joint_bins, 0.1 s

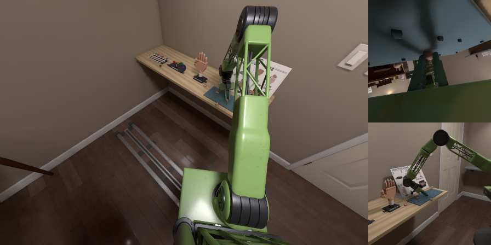R joints 1 56 92 -11 81 -2, 758 -59 19, -75 -18 -64, 17 -98 8, 16. Torso joints 574. Base. Camera 12 203 725, 57 7 -82, 12 -99 0

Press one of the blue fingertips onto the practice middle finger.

128 126 128 128 130 128 0 128 128 128 128
